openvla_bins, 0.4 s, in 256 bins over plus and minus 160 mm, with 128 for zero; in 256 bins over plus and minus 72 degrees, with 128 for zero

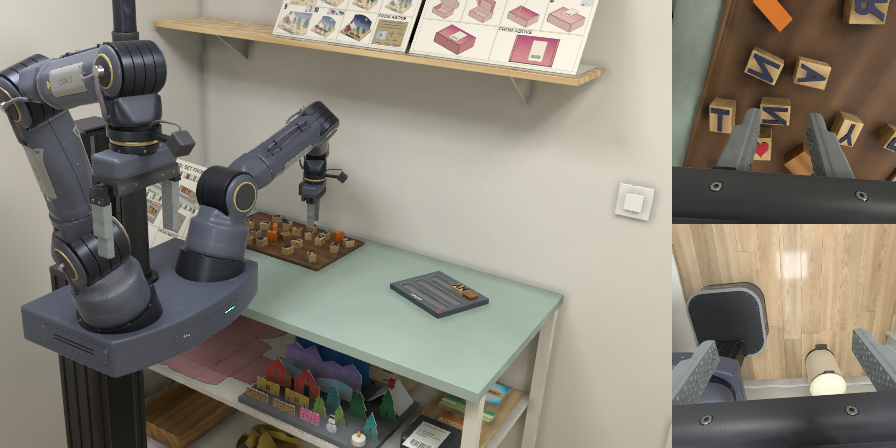R -267 14 1017, -5 93 36, -51 29 -81, 110. L -71 -14 2307, -4 93 35, -27 33 -91, 38. Base. Camera 892, 5 -93 -36

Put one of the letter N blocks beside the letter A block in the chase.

128 128 128 128 128 128 255 122 132 135 128 127 128 88 128 128 128
